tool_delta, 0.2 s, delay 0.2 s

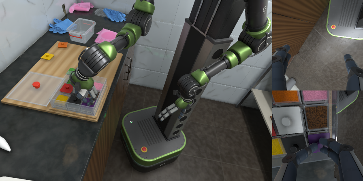R -142 600 506, 10 100 -2, 98 -10 -16, 3, tips 0 -8 142, 12 12 145, -12 12 146. L 281 750 565, -35 93 -15, 85 38 36, 126, tips 0 75 145, 12 -74 147, -12 -74 147. Base. Camera 1537, 9 71 70, 99 -12 0

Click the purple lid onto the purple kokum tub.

R499503488499501500497t500508497i500491497m500490497 L499497501500500500500 B500500500
